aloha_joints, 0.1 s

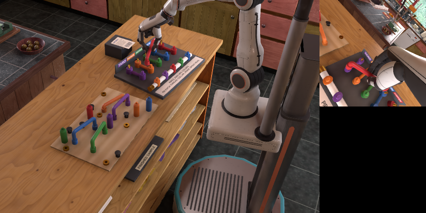R joints 34 6 114 23 44 -72, 552 -219 153, -6 0 -100, 100 7 -6, 10, tips 21 51 176, 34 82 178, 9 82 178, -15 61 79, -31 60 72. Torso joints 511. Base. Camera 160 1437 1234, 15 -74 -65, -97 -23 5
[0.587, 0.096, 1.991, 0.396, 0.760, -1.253, 0.07, 0.021, 0.051, 0.176, 0.034, 0.082, 0.178, 0.009, 0.082, 0.178, -0.015, 0.061, 0.079, -0.031, 0.060, 0.072, 0.511, 0.000, 0.000, 0.000]

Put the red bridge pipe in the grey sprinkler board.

[0.715, 0.086, 2.011, 0.462, 0.836, -1.484, 0.00, 0.024, 0.081, 0.165, 0.031, 0.068, 0.173, 0.008, 0.068, 0.171, -0.015, 0.061, 0.079, -0.030, 0.059, 0.072, 0.511, 0.000, 0.000, 0.000]
